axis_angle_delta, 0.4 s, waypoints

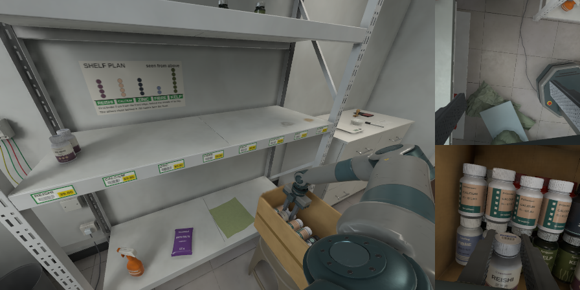R 331 -739 368, 8 5 -100, -96 26 -7, 37. L 503 549 1105, 0 0 -100, 0 -100 0, 128. Base. Head -40 28. Camera 123 -60 1107, 68 -57 -46, -64 -77 0

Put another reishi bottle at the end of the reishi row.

right position: 3.1 -1.2 10.8; rotation: -0.40 -0.41 0.82 10.3; gripper: 0.0
left position: 0.0 0.0 0.0; rotation: -0.79 -0.61 0.04 0.1
base: 0.0 0.0 0.0
